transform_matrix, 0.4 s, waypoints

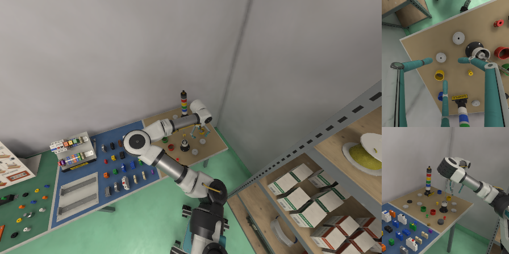R 212 -607 153, -7 -9 -99, 99 -13 -5, 78, tips 0 -45 200, 39 22 199, -40 23 200. Base. Head -74 53. Camera 129 -78 948, 17 -58 -80, -96 -28 0
matrix: 0.121 0.991 -0.065 0.212 0.988 -0.127 -0.091 -0.607 -0.098 -0.053 -0.994 0.153; gripper: 0.078; thumb: 0.000 -0.045 0.200; index: 0.039 0.022 0.199; middle: -0.040 0.023 0.200
base: 0.000 0.000 0.000
head: -1.288 0.923

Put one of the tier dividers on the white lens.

matrix: 0.177 0.984 0.003 0.194 0.984 -0.177 -0.003 -0.622 -0.002 0.003 -1.000 0.042; gripper: 0.077; thumb: 0.000 -0.045 0.199; middle: -0.039 0.023 0.200
